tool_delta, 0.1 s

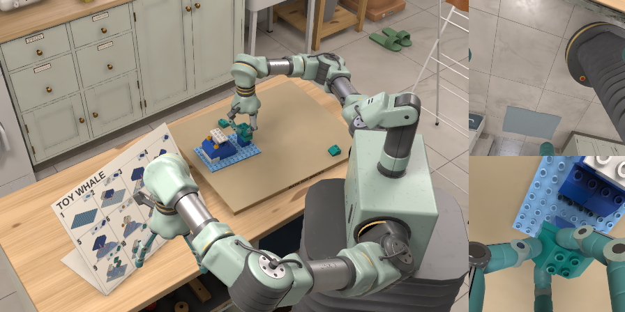R 49 1269 1479, 3 100 -5, -48 6 88, 23, tips 0 -14 142, 21 6 145, -22 7 145. L -126 1054 813, 0 100 0, 10 0 99, 142, tips 0 82 147, 71 -41 147, -71 -41 147. Base. Camera 2253, 1 68 73, 100 -1 0

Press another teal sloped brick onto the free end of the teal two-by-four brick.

R499498502500500500486t500501500i487499495m513498495 L500500500500500500500 B500500500
